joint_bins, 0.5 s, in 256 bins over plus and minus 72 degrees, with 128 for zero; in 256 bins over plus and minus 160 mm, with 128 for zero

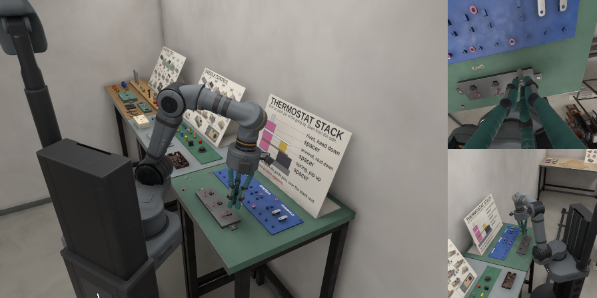R joints -25 101 14 92 -38 98 77, 233 -232 60, -16 10 -98, -4 -99 -10, 14. Torso joints 585. Base. Camera -506 -617 713, 76 43 -48, 49 -87 -1

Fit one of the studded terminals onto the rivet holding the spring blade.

123 134 126 139 125 123 131 0 128 128 128 128
